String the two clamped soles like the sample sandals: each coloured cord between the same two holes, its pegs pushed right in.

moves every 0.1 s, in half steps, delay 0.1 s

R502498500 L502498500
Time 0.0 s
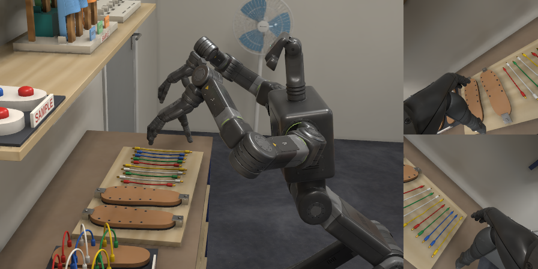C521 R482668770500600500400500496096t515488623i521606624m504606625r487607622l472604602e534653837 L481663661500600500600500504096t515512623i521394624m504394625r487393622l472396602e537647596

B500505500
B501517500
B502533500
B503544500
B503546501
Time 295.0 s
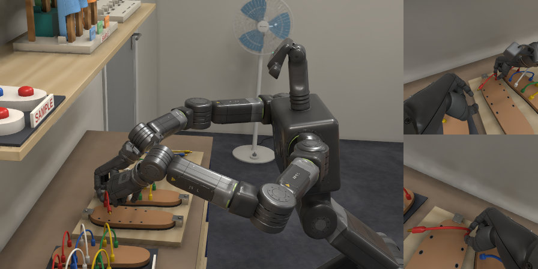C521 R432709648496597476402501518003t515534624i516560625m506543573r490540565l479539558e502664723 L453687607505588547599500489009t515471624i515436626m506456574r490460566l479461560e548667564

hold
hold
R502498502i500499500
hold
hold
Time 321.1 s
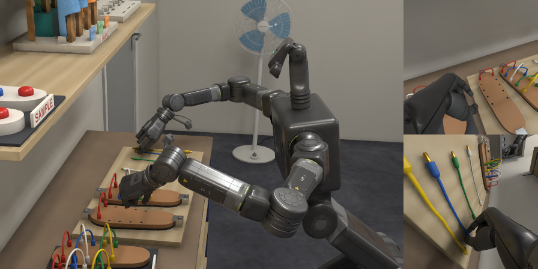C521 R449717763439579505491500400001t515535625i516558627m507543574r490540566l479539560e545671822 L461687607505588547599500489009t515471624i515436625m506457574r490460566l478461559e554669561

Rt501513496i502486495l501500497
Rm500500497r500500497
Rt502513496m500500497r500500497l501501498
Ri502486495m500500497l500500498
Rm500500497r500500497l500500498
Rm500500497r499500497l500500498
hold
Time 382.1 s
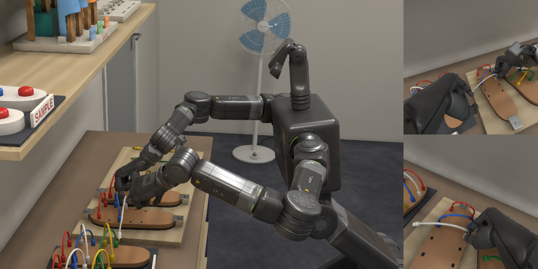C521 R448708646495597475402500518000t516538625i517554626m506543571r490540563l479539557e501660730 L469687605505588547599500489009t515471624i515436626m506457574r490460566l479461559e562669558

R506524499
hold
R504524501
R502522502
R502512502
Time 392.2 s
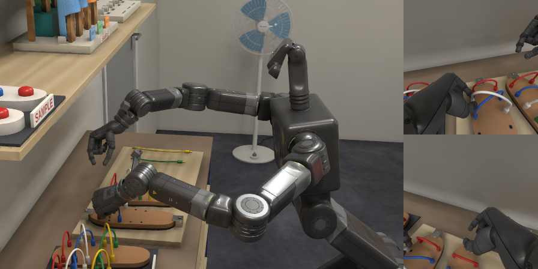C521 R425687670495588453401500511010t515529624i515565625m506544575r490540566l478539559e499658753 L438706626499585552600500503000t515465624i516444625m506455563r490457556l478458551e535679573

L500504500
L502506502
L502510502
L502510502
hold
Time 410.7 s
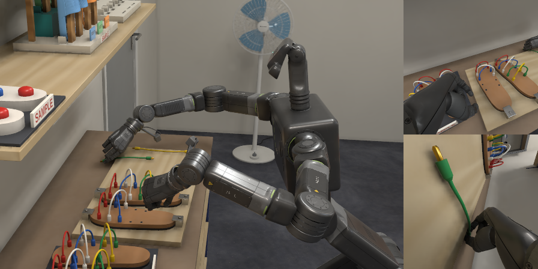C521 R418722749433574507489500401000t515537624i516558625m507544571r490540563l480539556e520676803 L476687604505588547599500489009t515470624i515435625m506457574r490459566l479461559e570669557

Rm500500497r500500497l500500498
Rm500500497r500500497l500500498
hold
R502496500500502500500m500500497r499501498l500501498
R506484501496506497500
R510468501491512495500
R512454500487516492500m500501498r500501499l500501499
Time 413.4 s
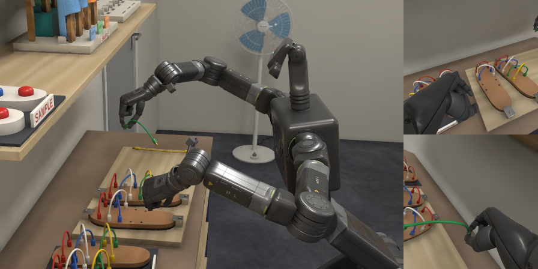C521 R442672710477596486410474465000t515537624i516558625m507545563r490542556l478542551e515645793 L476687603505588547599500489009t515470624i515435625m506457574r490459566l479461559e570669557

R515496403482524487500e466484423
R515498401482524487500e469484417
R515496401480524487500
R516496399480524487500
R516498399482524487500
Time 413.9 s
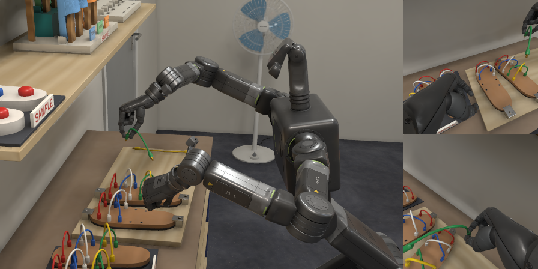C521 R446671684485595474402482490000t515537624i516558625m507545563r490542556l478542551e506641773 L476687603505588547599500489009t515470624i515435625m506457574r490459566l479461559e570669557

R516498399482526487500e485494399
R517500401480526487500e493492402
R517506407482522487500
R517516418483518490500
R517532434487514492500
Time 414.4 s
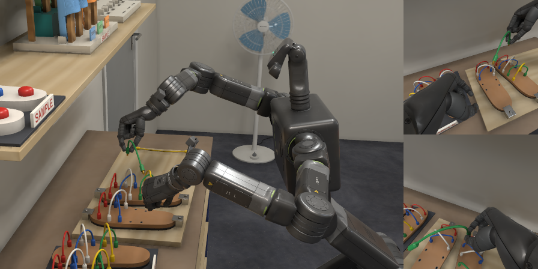C521 R449671657489591461401494514000t515537624i516558625m507545563r490542556l478542551e503640748 L476687603505588547599500489009t515470624i515435625m506457574r490459566l479461559e570669557

R517548448489510494500
R516566468493504495500e494532471
R518580484496498497500e491536489
R517586496498496500500e490542501
R516584500498496500500e490544501
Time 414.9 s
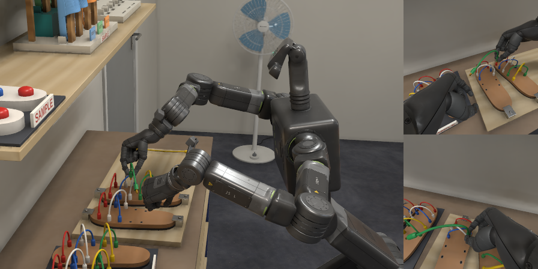C521 R453686644491588454402500521000t515537624i516558625m507545563r490542556l478542551e501647738 L476687603505588547599500489009t515470624i515435625m506457574r490459566l479461559e569669557

R512572502500496500500e494538503
R508560501500496500500e496532501
R506546503
R504534503
R502516502
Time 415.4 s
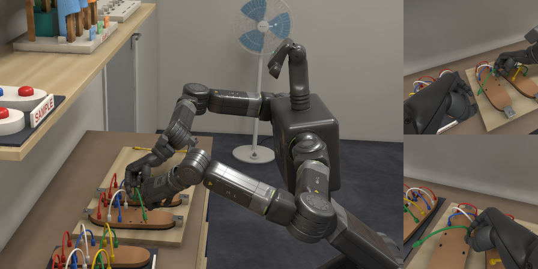C521 R455704643492588453402501518000t515537624i516558625m507545563r490542556l478542551e499657740 L476687603505588547599500489009t515470624i515435625m506457574r490459566l479461559e570669557

R502504502
hold
hold
hold
hold
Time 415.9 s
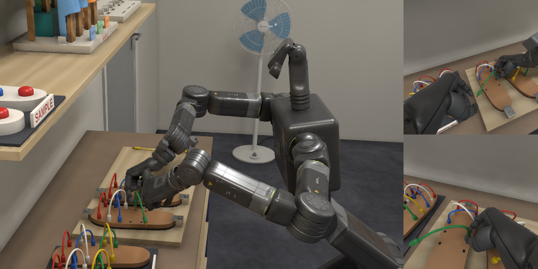C521 R456707643492588453402501518000t515537624i516558625m507545563r490542556l478542551e499658740 L476687603505588547599500489009t515470624i515435625m506457574r490459566l479461559e570669557

hold
R502496502
hold
hold
hold
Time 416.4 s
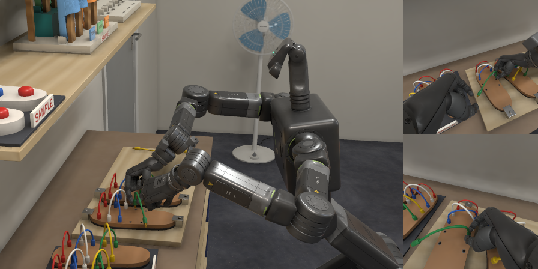C521 R456707643492588454402501518000t515537624i516558625m507545563r490542556l478542551e499658740 L476687603505588547599500489009t515470624i515435625m506457574r490459566l479461559e570669557

hold
hold
hold
hold
R502500502
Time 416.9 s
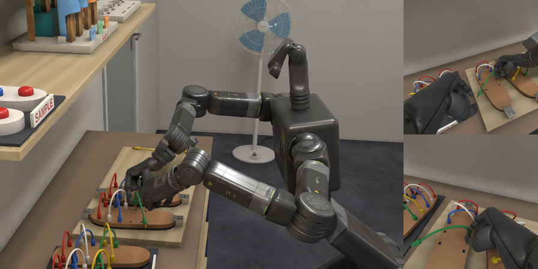C521 R456707643492588453402501518000t515537624i516558625m507545563r490542556l478542551e499658740 L476687603505588547599500489009t515470624i515435625m506457574r490459566l479461559e570669557

R502504502
R502508502
R502508502
R502508502
R502508502
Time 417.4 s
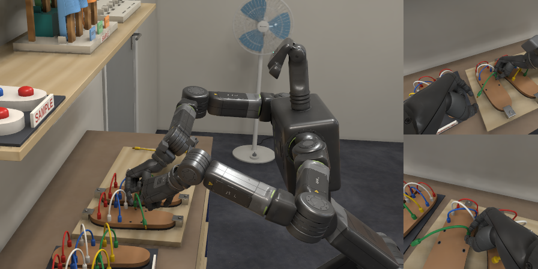C521 R456708643492588453402501518000t515537624i516558625m507545563r490542556l478542551e499659740 L476687603505588547599500489009t515470624i515435625m506457574r490459566l479461559e570669557

R502506502
hold
hold
hold
hold
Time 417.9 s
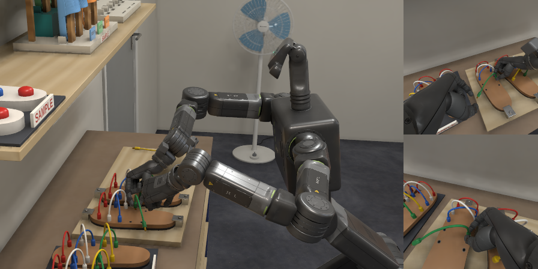C521 R456709643492588454402501518000t516537624i516558625m507545563r490542556l478542551e499660739 L476687603505588547599500489009t515470624i515435625m506457574r490459566l479461559e569669557

R501502504
R503502508t503526488i505475488r500501500
R503504508t503528487i505473487
R503506506
R503510504
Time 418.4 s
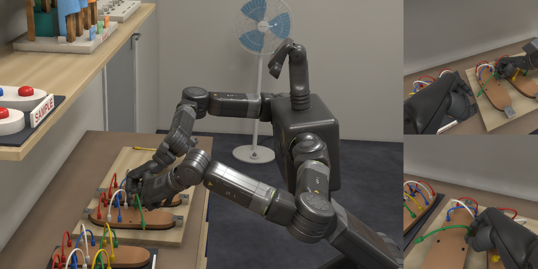C521 R456709644492588454402501518000t516538624i516558625m507545563r490543556l478542551e499660740 L476687603505588547599500489009t515470624i515435625m506457574r490459566l479461559e569669557

R503516506
R501516504
R501516504
R503514506
hold
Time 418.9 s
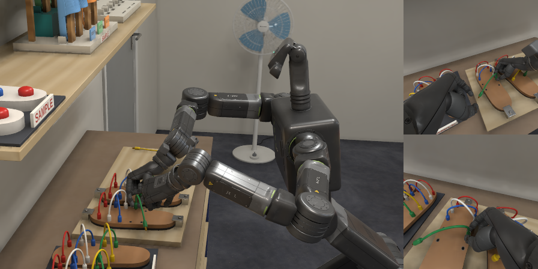C521 R456710644492588454402500518000t516538624i517558625m507545563r490543556l478542551e499661740 L476687603505588547599500489009t515470624i515435625m506457574r490459566l479461559e569669557

R503512504
R506512503
R504512503
R502512500
R500506502
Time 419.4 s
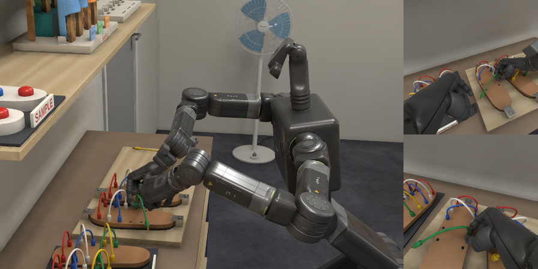C521 R456711644492588454402500518000t516538624i517558625m507545563r490543556l478542551e499661740 L476687603505588547599500489009t515470624i515435625m506457574r490459566l479461559e569669557

R498502502
hold
R499502504
hold
hold
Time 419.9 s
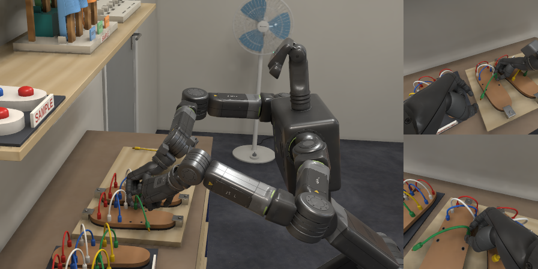C521 R456711644492588454402501518000t516538624i517558625m507545563r490543556l478542551e499661740 L476687603505588547599500489009t515470624i515435625m506457574r490459566l479461559e569669557

hold
hold
Rt503528487i504472487
Rt502524489i503476489m500500501r499500501l500500501
Rt501510496i501489496m500499505r499500503l500499503
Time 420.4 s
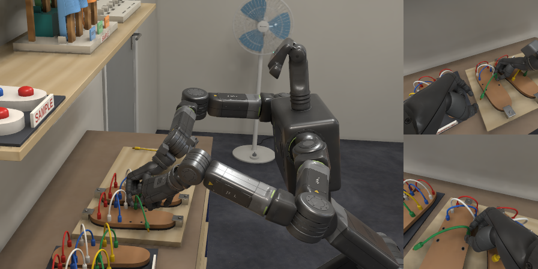C521 R456710644492588454402501518000t516538624i517558625m507545563r490543556l478542551e499661740 L476687603505588547599500489009t515470624i515435625m506457574r490459566l479461559e569669557

Rt500497500i499501500m499499509r500498508l500499505
Rt499494501i498504501m499500508r500498505l500498505
R502502502t499494501i498504500r500499503l500499504
Rt499495501i498504500m500500502r500500502l500499504
R502496500506500499500t500498500m500500502l501499504
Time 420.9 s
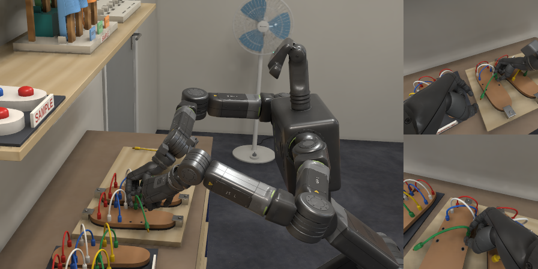C521 R456711644492588454402501518005t515532624i516561626m506544572r490541563l478540556e499661740 L476687603505588547599500489009t515470624i515435625m506457574r490459566l479461559e569669557

R500488498514500498500t500501500r500500502l501500504
R499482496519500496500t500501500r500500502l501499504e505494462
R501478496521500497500l500500501e507502465
R501478496521500497500m500499500r500499501l500500499e507508461
R501476494520500499500e510500457
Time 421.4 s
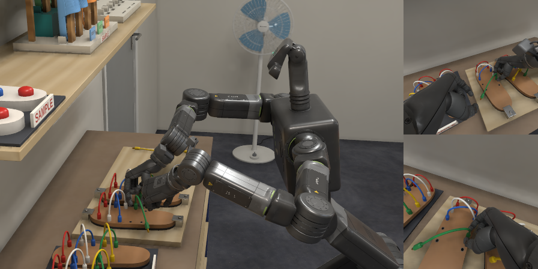C521 R456709644495594466402501518007t515531625i515562625m506544574r490541566l479539562e500660734 L476687603505588547599500489009t515470624i515435625m506457574r490459566l479461559e569669557

R502486498516500498500
R502492500
hold
hold
R501500504t500505500i500497501
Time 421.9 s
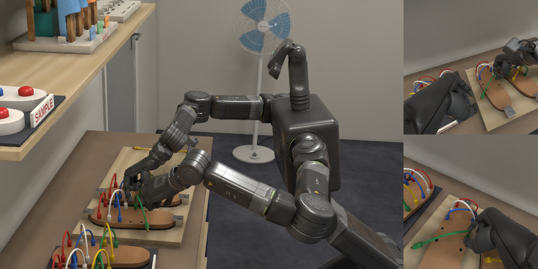C521 R456706643496597476402501518007t515531625i515563625m506543574r490540566l479539560e501659728 L476687603505588547599500489009t515470624i515435625m506457574r490459566l479461559e569669557

R503500506t500506500i500496500
Rt500506500i501494500
Rt500506500i501493500
Rt500505500
Rt500506499i501493499
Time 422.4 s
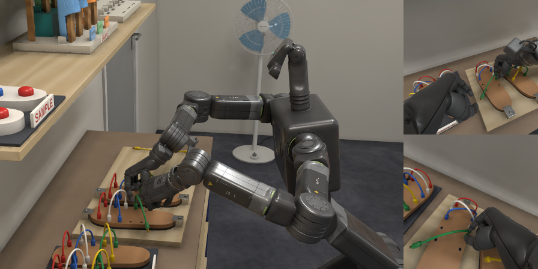C521 R456706644496597476402501518000t515538625i516557626m506543574r490540566l479539560e501659729 L476687603505588547599500489009t515470624i515435625m506457574r490459566l479461559e569669557

Rt500508499i501492498
R502502502i501494498
R502508502t500508497i501491497l500500499
R501516506t502517493i504481493m500500498r500500498l500500497
R501522506t503525488i506471487m500500497r500500497l501500497
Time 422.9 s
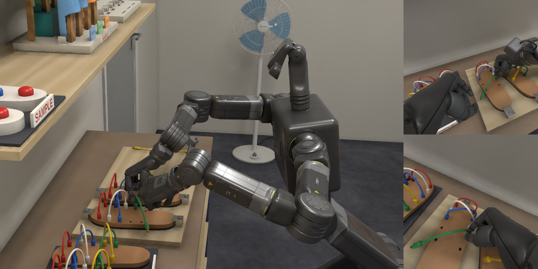C521 R456706644496597476402501518000t515541625i516556627m506543574r490540566l479539560e501660729 L476687603505588547599500489009t515470624i515435625m506457574r490459566l479461559e569669557

R501526504t502527488m500500497r500500497
R500526502t499520492i499479491m500500497r500500497l501501497
R497524504t501514495i502485494m500500497r500500497
R499526508t501508498i501490497m500500497
Rr500501499l500500499
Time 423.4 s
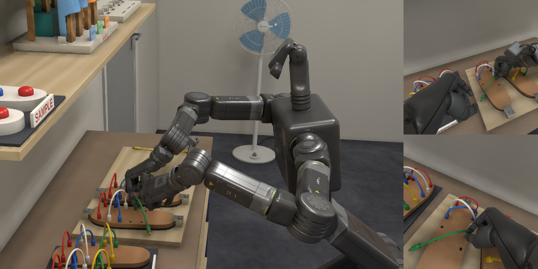C521 R456708644495597475402500518000t515541624i517554626m506543569r490540562l479540555e501661730 L477687603505588547599500489009t515470624i515435625m506457574r490459566l479461559e569669557

R501524506m500501500l500500501
R503526508m500500501r500501501
R505526507m500500502
R505526505
R502526502
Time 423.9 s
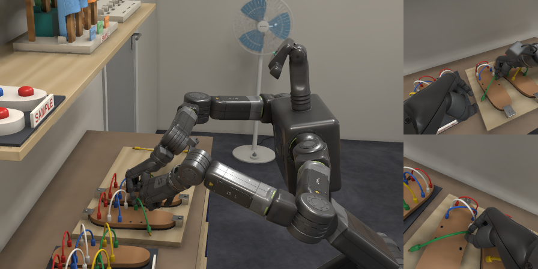C521 R456708644495597474402499518000t515540625i516553626m506543569r490541562l479540556e500661730 L477687603505588547599500489009t515470624i515435625m506457574r490459566l479461559e569669557

R500526502
R499526504
R497524506t501510497
R497514506
R499504504
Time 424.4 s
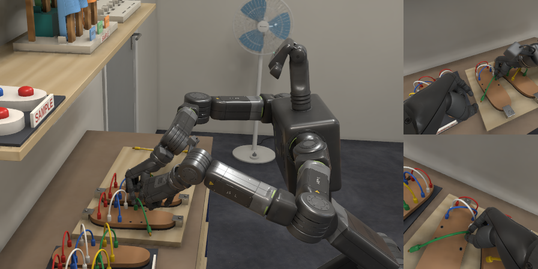C521 R456708644495597475402500518000t514540625i516553626m506543570r490541562l479540556e501661730 L477687604505588547599501489009t515470624i515435625m506457574r490459566l479461559e569669557

R499504504
Ri502490497
Rt502512496i502489496
R501506504t501513496i502488496m500500499r500500499
Rt501514495i502486495l500500499
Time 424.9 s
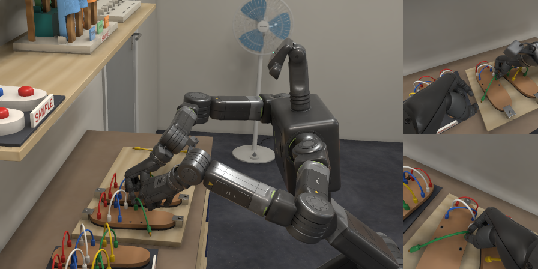C521 R456707644496597475402501518000t515540625i517553626m506543570r490541562l479540556e501661729 L476687603505588547599500489009t515470624i515435625m506457574r490459566l479461559e569669557

Rt501515495m500500498
Rt502516494i503484494r500501499
Rt502517494i503483494r500501499l500500499
Rt501513495i501487495
Rt499502498i498498498m500500503r500500502l500500502
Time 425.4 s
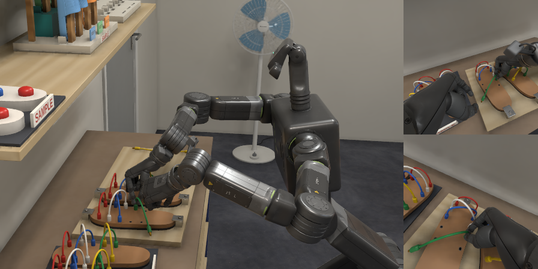C521 R456707644496597476402501518000t517540625i520552626m506543568r490542561l478540555e501661729 L476687604505588547599500489009t515470624i515435625m506457574r490459566l479461559e569669557

Rt498492499i496510500m500500506r500498504l501499504
Rt500491500i497516501m500500506
Rt501491499i497517499r500499503l501499503
Rt500495500i497510498r500500502l500500502
hold
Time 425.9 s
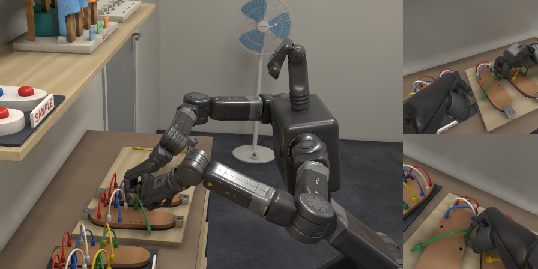C521 R456708644496597476402501518008t515531625i516564626m506543574r490540564l479539558e501661729 L476687603505588547599500489009t515470624i515435625m506457574r490459566l479461559e569669557

hold
Rt500501500
R499496504
Ri499502501
hold
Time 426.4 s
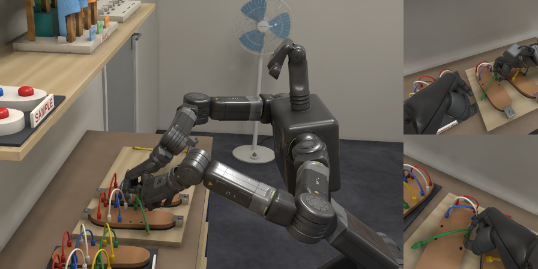C521 R456708644496597476402501518010t515529624i515565624m506543574r490540566l479539560e501661729 L476687603505588547599500489009t515470624i515435625m506457574r490459566l479461559e569669557

hold
R501474506i499501501
R504450515e501470508
R510438534496498501500e495466536
R519444555490496501500i500499500e491474569
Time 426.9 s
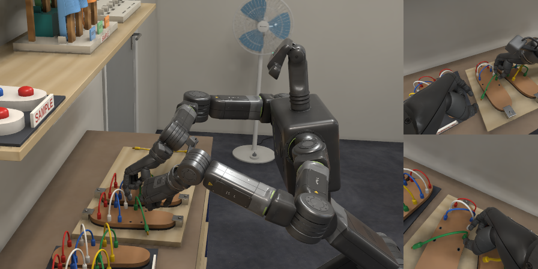C521 R456704645496597476402501518010t515530624i515566625m506543574r490540566l479539560e501658731 L476687603505588547599500489009t515470624i515435625m506457574r490459566l479461559e569669557

R525454582484496502500i500498500e488486601
R531460599482494502500e495496628
R536468608480494501500i500498500e504506636
R536468606480494501500e516508635 L502496502498500500500
R531472597484494502500 L499498506490496499500
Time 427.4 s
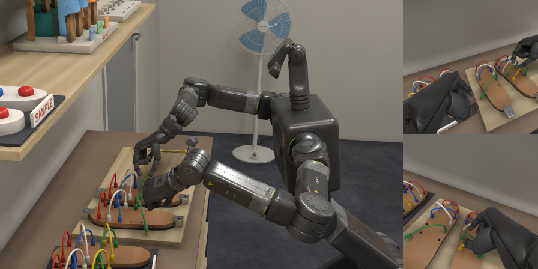C521 R462692665495593463401500514010t515530624i515565626m506543574r490540566l479539560e500655759 L476687604505588547599500489009t515470624i515435625m506457574r490459566l479461559e569669557

R526476578486494500500 L498496512482492496500
R516486547 L496498518475490495500
L493496519469488494500
R502500502500500500500 L491498519467486493500
R502500500 L491496519467486493500e452486514
